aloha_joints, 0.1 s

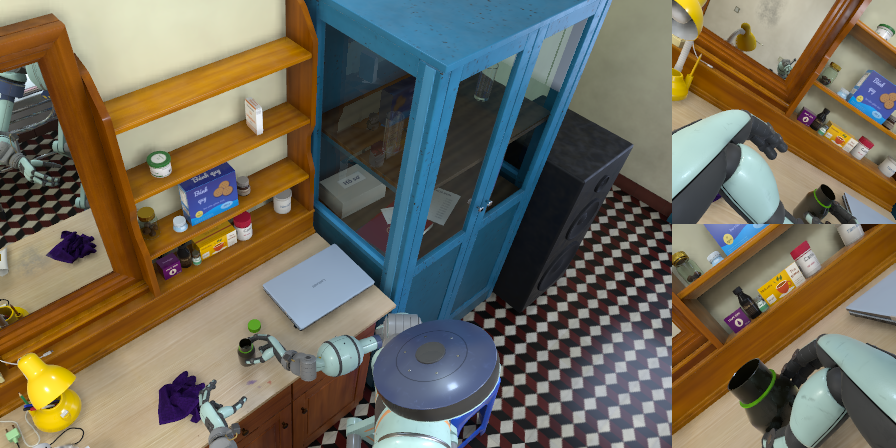R joints -6 33 -22 124 -39 -69 147, 520 -307 88, 92 17 -35, 18 -98 0, 50, tips 14 15 125, 24 79 125, 7 80 125, -10 43 55. L joints 36 14 -33 101 68 -54 44, 533 -90 225, -29 -88 -38, -94 33 -5, 84, tips 15 2 124, 24 -96 126, 6 -96 125, -10 -41 66. Torso joints 372. Camera 249 665 1744, 1 -69 -72, -100 -7 5
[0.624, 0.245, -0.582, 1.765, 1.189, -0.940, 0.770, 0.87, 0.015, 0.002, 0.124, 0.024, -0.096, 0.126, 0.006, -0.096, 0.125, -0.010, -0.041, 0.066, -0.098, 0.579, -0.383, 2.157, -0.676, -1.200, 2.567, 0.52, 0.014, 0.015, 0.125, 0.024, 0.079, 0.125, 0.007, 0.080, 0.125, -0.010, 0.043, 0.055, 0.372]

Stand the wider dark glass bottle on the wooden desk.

[0.649, 0.232, -0.651, 1.647, 1.235, -0.900, 0.667, 0.88, 0.015, 0.002, 0.124, 0.024, -0.096, 0.126, 0.007, -0.097, 0.126, -0.010, -0.041, 0.066, -0.138, 0.563, -0.452, 2.166, -0.739, -1.145, 2.587, 0.37, 0.018, 0.054, 0.114, 0.022, 0.058, 0.121, 0.006, 0.059, 0.120, -0.010, 0.043, 0.056, 0.372]
